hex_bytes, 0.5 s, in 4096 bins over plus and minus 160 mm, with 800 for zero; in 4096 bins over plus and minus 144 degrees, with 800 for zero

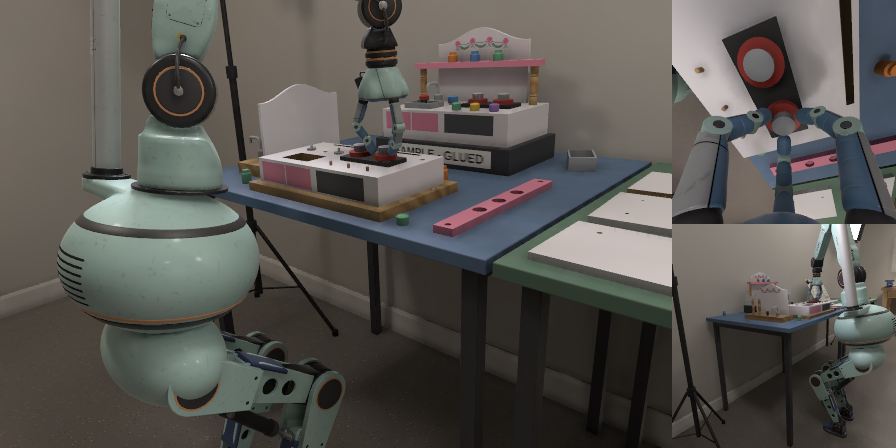R 84 191 1007, 1 100 0, 100 -1 -8, 33, tips 0 -25 146, 21 12 146, -21 12 146. Base. Camera 1060, -2 32 95, 100 7 0

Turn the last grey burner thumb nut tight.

800800800803800479C3E800800800800800800800800800800800800
